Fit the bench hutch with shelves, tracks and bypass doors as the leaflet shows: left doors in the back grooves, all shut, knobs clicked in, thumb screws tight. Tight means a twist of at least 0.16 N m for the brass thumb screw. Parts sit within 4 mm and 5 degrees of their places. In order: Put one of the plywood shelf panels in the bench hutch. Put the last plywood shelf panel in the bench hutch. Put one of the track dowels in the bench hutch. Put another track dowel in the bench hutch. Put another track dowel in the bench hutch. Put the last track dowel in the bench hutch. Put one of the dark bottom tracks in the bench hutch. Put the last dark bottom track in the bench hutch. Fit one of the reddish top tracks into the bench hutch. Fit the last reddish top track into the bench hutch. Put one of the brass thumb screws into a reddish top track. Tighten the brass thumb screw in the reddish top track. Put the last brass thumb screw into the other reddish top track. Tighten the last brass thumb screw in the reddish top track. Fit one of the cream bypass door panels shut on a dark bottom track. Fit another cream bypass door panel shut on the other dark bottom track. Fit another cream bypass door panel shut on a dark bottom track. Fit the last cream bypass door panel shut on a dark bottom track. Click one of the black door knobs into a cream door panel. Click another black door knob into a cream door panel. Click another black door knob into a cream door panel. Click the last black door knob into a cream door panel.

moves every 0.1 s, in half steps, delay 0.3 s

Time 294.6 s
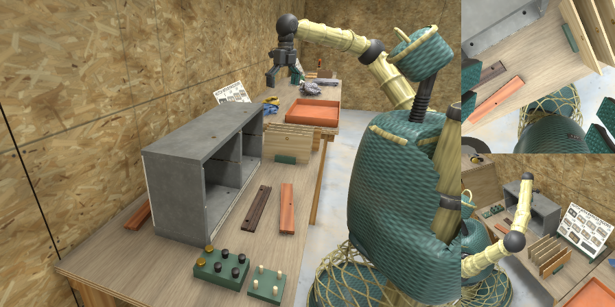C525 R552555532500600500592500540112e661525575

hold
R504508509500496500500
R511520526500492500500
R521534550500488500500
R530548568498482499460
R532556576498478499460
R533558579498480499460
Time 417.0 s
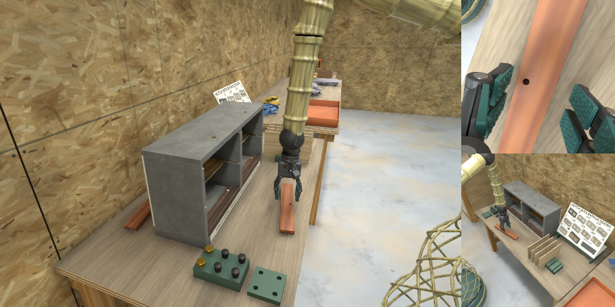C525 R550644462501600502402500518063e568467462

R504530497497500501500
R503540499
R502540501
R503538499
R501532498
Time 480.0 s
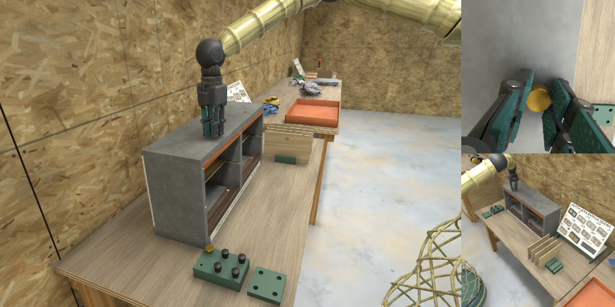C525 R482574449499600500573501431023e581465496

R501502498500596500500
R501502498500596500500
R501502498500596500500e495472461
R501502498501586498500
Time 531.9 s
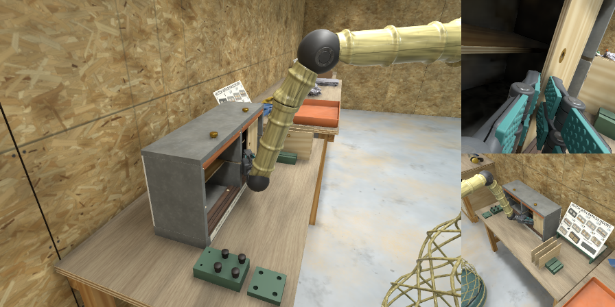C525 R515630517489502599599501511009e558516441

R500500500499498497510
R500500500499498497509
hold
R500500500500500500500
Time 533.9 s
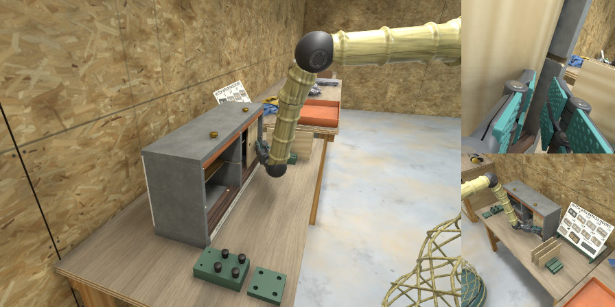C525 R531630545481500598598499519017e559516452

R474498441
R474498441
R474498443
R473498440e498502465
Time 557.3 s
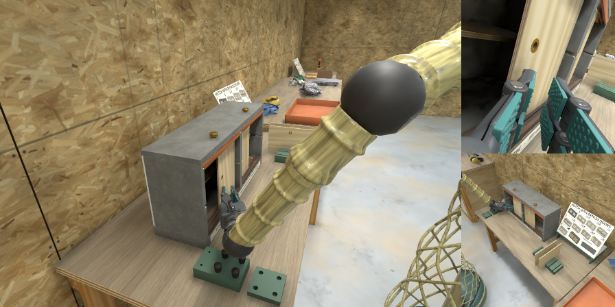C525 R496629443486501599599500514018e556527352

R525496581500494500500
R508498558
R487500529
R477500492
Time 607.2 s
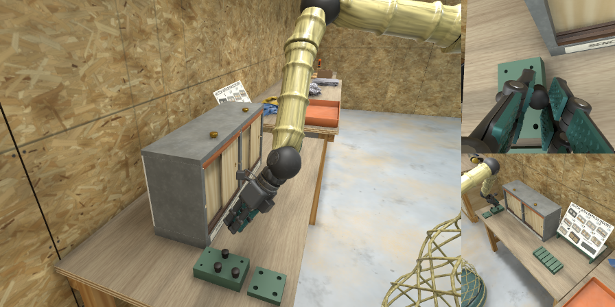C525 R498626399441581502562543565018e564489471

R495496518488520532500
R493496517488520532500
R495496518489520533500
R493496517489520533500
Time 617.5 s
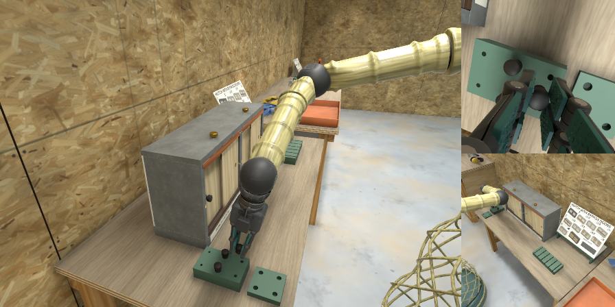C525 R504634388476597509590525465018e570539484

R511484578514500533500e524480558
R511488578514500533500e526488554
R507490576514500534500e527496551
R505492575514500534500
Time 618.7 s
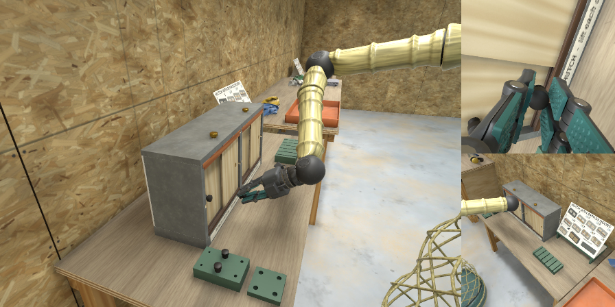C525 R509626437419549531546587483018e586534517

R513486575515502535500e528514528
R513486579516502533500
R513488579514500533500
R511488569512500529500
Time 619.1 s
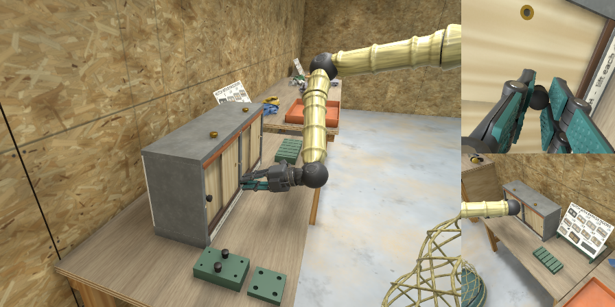C525 R512623452410524535522597492018e593536524

R510490555508500523500
R506496532505500512500
hold
hold
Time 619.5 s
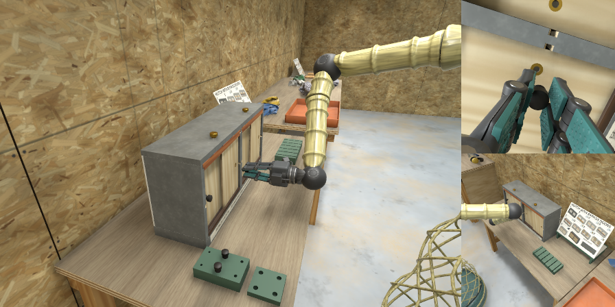C525 R514620467407502536502600500018e598537529

hold
hold
R483498507
R464496513502502501500
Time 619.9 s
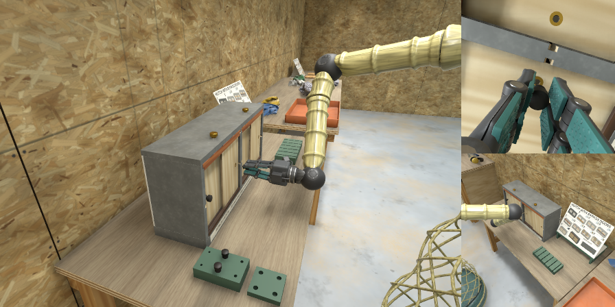C525 R514620469407500536500600501018e599537530

R464496513
R476498508
R481498506
R484498505
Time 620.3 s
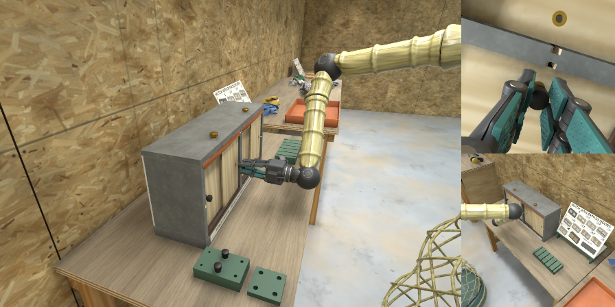C525 R509620471407499537500600502018e598536529

R495500502
R501498498
R508498497
R512498495
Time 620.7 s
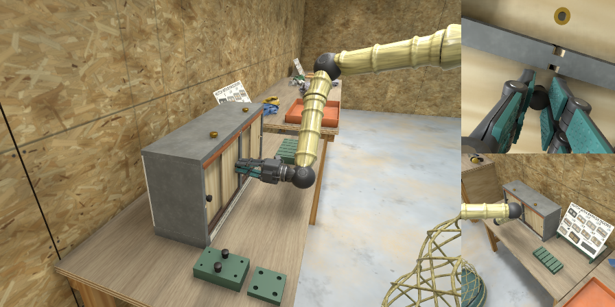C525 R507620471407499537500600501018e597536528

R512498495
hold
hold
hold
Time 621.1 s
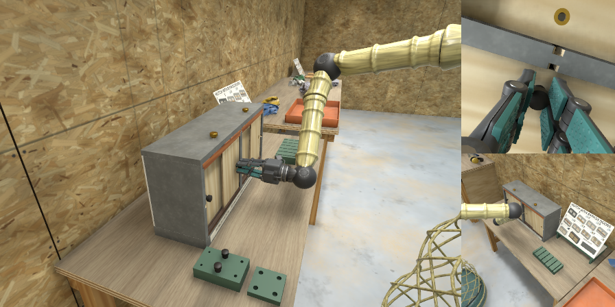C525 R508620471407499537500600501018e597536529

R497500501
R493500505
R494498503
R496498503500500500514
hold
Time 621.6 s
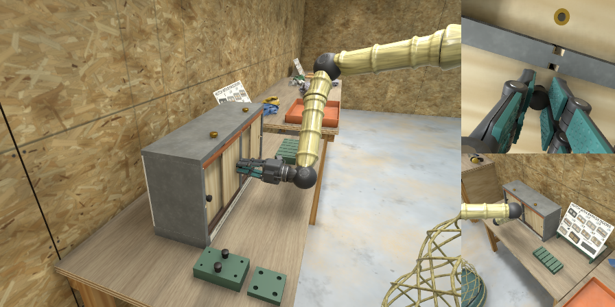C525 R507620471407500537500600501018e597536529

hold
R501500498
R504500497
R522500489
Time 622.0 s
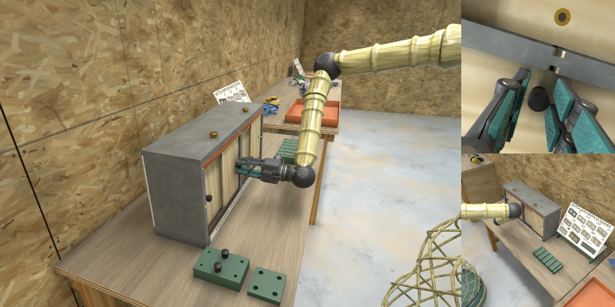C525 R507619472407500536500600501032e597535529

R541500479498500499500e510510507
R543506457497500492500
R531510437495502484500
R507514418490502477500
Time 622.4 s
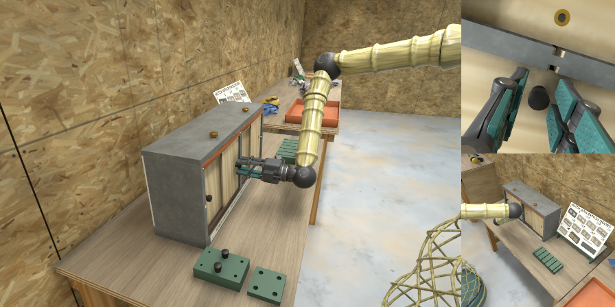C525 R510620470407500536500600501032e598536529

R490520407487500468503
R479520407486500466500
R479520412486500466500
R476518417485500465500e470502462
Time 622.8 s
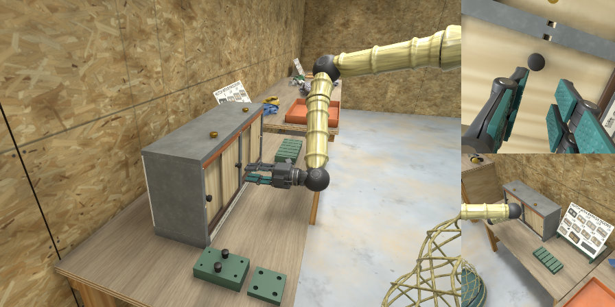C525 R514622456408515537514599496032e593538523

R476518422485500465500
R476516426485500465500
R477514429486500463500
R474512434486500463500
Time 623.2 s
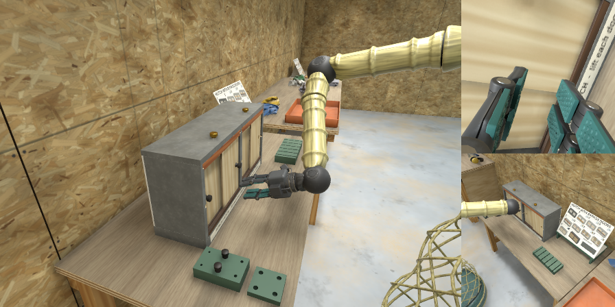C525 R510627438416541535538591486035e586538514

R476512438485500465500
R480512440485500465500e479500466
R481512442486498466500
R479512446486498466500
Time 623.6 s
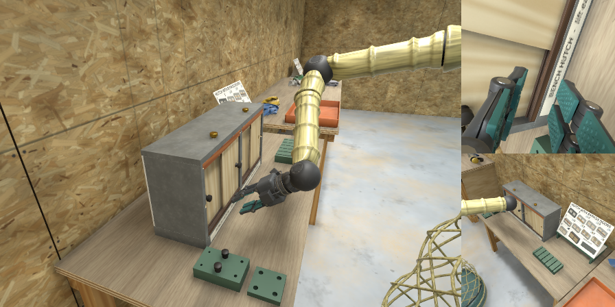C525 R504630423430565529561576477035e579536505

R480510449485500465500
R481508451485500465500
R482508452485500465500
R483506455485500465500e485514460
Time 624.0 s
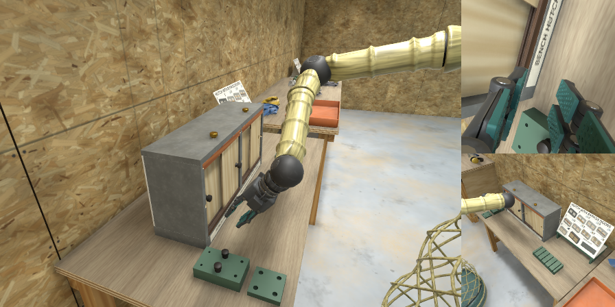C525 R500633410449583522578555470035e575536497

R483508455485498465500e487520459
R481506458486498467500
R481506458486500467500
R486506463486500470500
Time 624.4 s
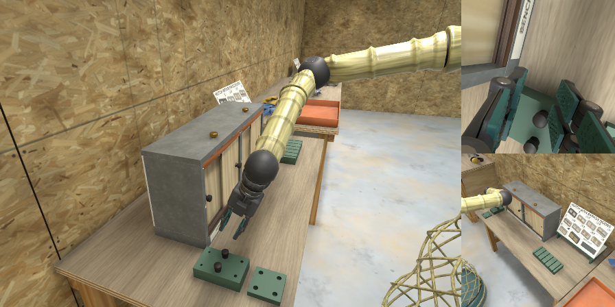C525 R496635400473596512589529465035e571538488

R488504471488500476500
R492500485493500487500
R498500495
hold
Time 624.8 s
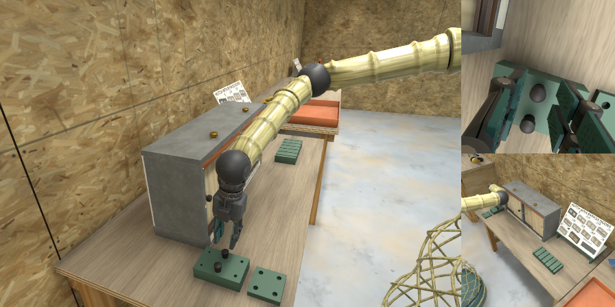C525 R493636392496600502593504464035e568542478

hold
hold
R500518500
R498536499
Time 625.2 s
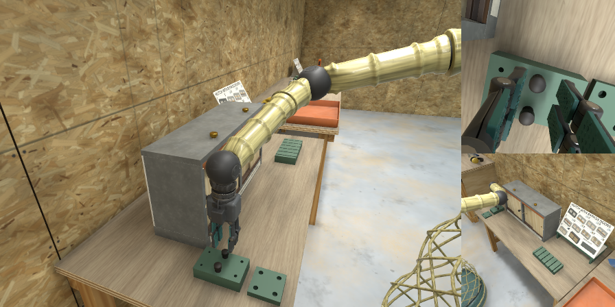C525 R492636390500600500593500464035e568543477

R498546499
R500542500
R502526501
hold
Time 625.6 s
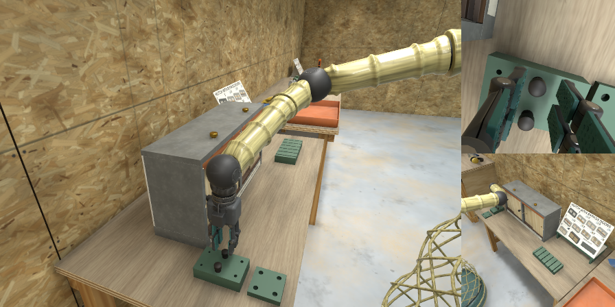C525 R492641390500600500593500464035e569546475

hold
R500500500502500501465
hold
R501500498500500500500
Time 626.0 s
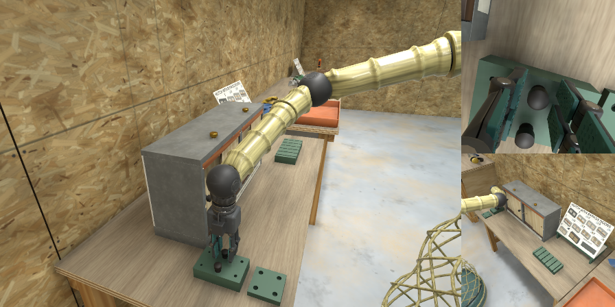C525 R492646391500600500593500464035e569547474

R501498498
hold
hold
hold
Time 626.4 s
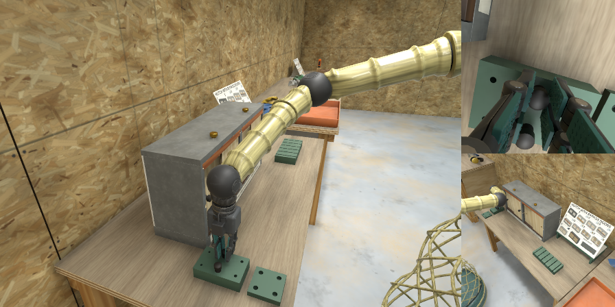C525 R492646391499600501593501464018e569547474

R503478504501500503500
R509458514503500506500
R520458540507500517500e512468563
R532472564512500529500e524470587
R538482574514500534500
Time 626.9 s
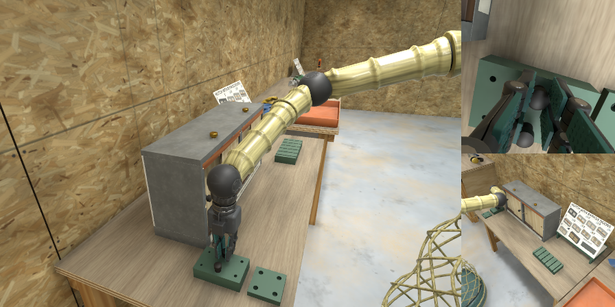C525 R492643391498600501593503464018e569544477

R537482572515500535500
R537484572515500535500
R536484573515500535500e533480570
R535486575514502534500e539494568
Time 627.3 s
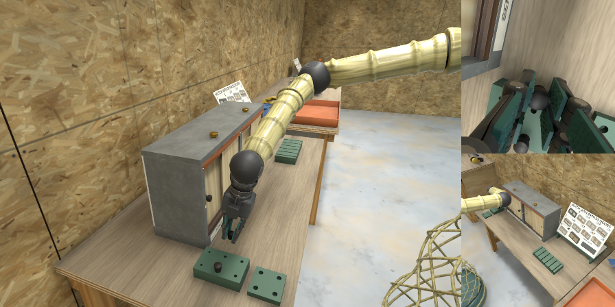C525 R499637405476597509590526465018e574537496

R537486576513502536500
R538486579514500537500
R538486579515500535500
R537486583515500535500e548506559
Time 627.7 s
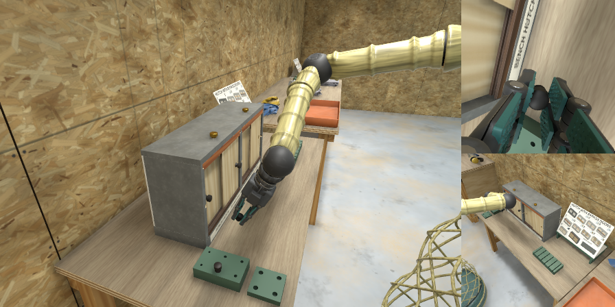C525 R506634420452586519580552468018e582534511

R540484587517500536500e554512560
R542484592516500538500
R539484593516500538500
R535482596517502536500
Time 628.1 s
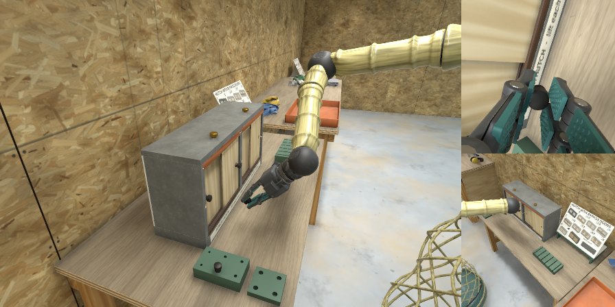C525 R515630438431568526563574475018e593535524

R528480596517502536500
R518480598516502538500e557510546
R507480599516502538500
R491482599516502538500
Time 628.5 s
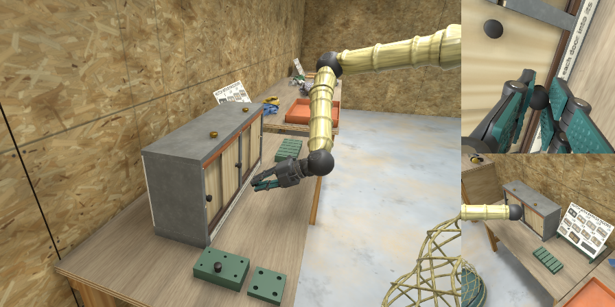C525 R523626458416544532541590485018e605535536

R478484593515502535500
R472488578514500530500
R473490560512500524500
R483494532
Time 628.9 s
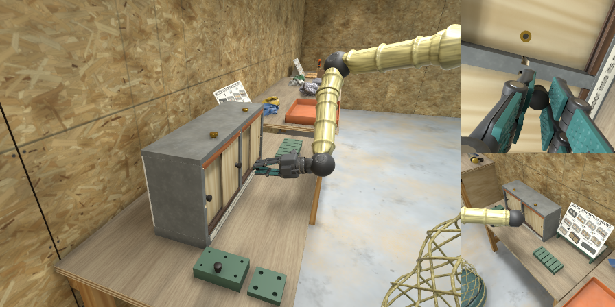C525 R523622478408516536515599494018e614536543

R494496511503502504500
R500498500
hold
hold
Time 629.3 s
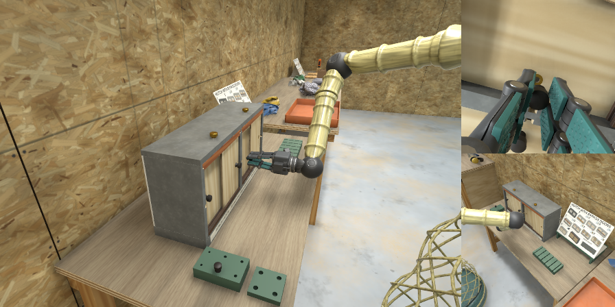C525 R519620489407501536501600501018e616536544

hold
R481498506499500502500
R466496514
R466496514500498500500
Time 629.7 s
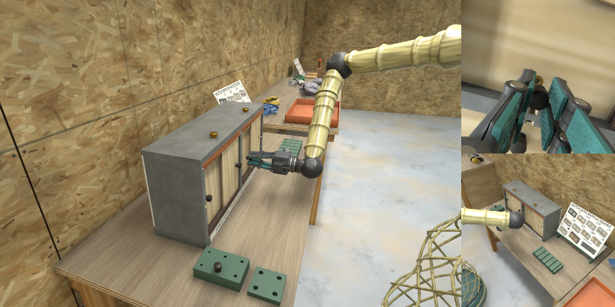C525 R519620489407500536501600501018e616537544

R475498509e500500500
R482498509
R486500506
R495498502
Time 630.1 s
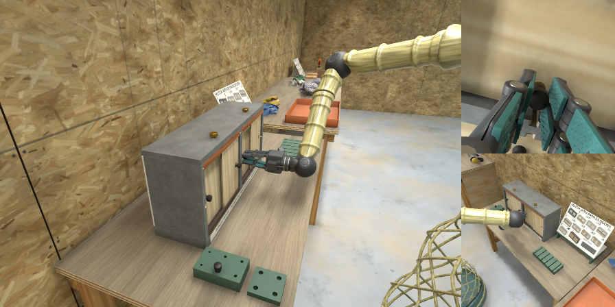C525 R512620492407500536500600501018e614536543

R501498498
R508498497
R512498495
R512498495
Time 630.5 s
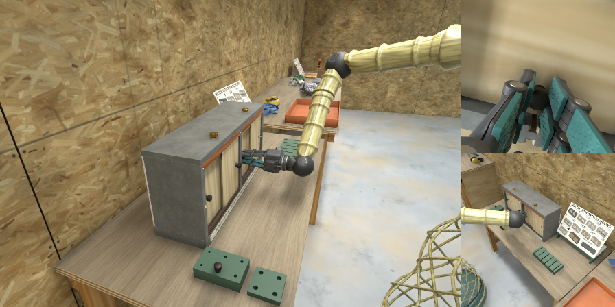C525 R511620492407500536500600501018e614536543

hold
R504500497
hold
hold
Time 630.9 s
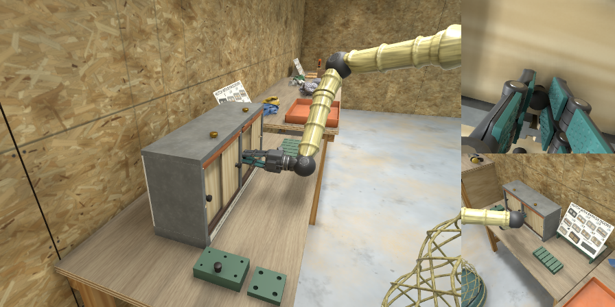C525 R513620491406500535500600500018e615536544

R496500498
R491500500
R491498500
R496498498500500500514
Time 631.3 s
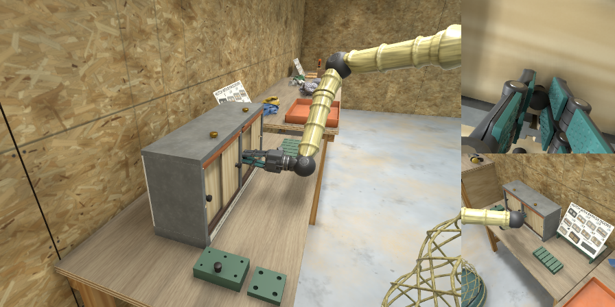C525 R512620491406500535500600501018e615536543

hold
hold
hold
R504500497
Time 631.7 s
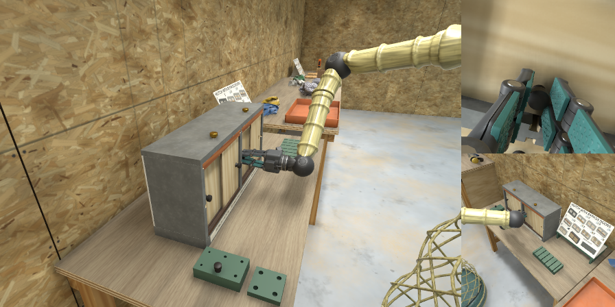C525 R511620491407500536500600501033e614536543

R521500491
R540500480
R545504458497502492500
R536508436495502484500
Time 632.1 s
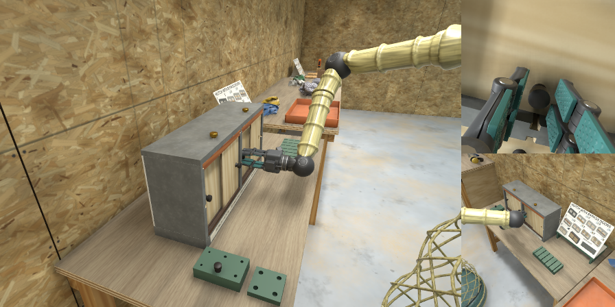C525 R513620491407500536500600501032e614536543

R514512413491502475500e470508475
R497516399489502469503e457506466
R488516394486500466500e451502460
R484516394485498465500
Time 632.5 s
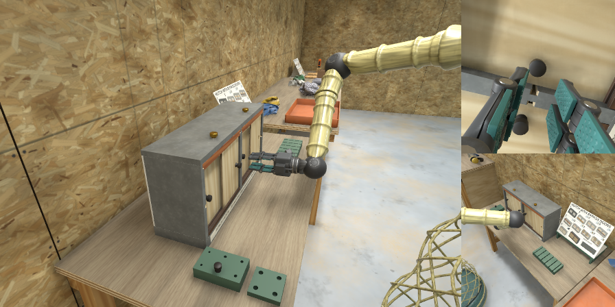C525 R520622478408512536511599497032e612537541

R481516399485500465500
R478514400486500463500
R473514402486500463500e447496447
R469512404485500465500e448498443
